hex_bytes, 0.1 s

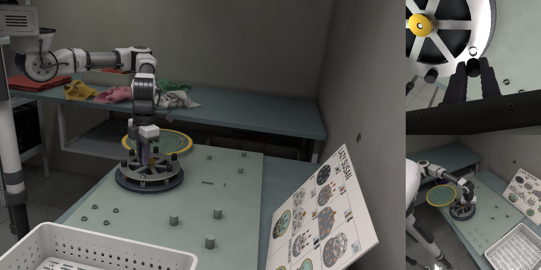R -155 457 936, -1 100 0, 63 0 -78, 18. Base. Camera 579, 2 36 93, 100 -7 0

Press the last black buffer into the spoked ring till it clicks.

803800806800800800FFF800800800
